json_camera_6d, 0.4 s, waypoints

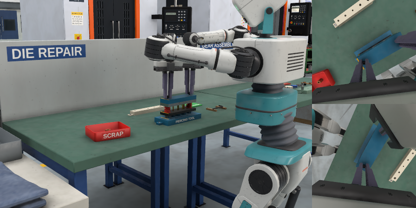R 167 -63 1793, 0 98 21, -88 -10 47, 12. L 55 -40 1697, -1 98 21, 95 -5 31, 12. Base. Camera 448, 1 -98 -21
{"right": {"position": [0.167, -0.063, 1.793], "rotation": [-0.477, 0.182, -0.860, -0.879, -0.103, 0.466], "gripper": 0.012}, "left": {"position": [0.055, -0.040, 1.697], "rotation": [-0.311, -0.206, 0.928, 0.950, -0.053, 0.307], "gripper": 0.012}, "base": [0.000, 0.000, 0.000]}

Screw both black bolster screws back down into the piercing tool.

{"right": {"position": [0.167, -0.063, 1.793], "rotation": [-0.686, 0.149, -0.712, -0.727, -0.145, 0.671], "gripper": 0.022}, "left": {"position": [0.057, -0.041, 1.696], "rotation": [-0.055, -0.212, 0.976, 0.998, -0.005, 0.055], "gripper": 0.022}, "base": [0.000, 0.000, 0.000]}
